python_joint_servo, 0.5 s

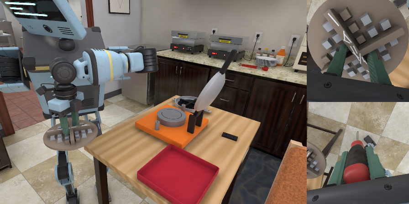R joints 154 58 -85 118 120 -108 -82, 391 -265 275, 1 0 -100, -53 -85 -1, 29. L joints 138 9 -93 93 -74 88 -52, 462 -32 142, 0 -2 -100, -70 71 -1, 37. Torso joints 329. Base. Camera 1086 -21 520, -81 40 -42, 42 91 5
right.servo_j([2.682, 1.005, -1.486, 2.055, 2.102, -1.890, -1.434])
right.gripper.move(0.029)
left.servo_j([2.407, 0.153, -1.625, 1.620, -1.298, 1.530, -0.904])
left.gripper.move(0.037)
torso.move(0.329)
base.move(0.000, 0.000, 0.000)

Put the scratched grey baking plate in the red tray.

right.servo_j([2.683, 1.004, -1.486, 2.055, 2.103, -1.890, -1.432])
right.gripper.move(0.000)
left.servo_j([2.401, 0.192, -1.627, 1.624, -1.304, 1.536, -0.934])
left.gripper.move(0.027)
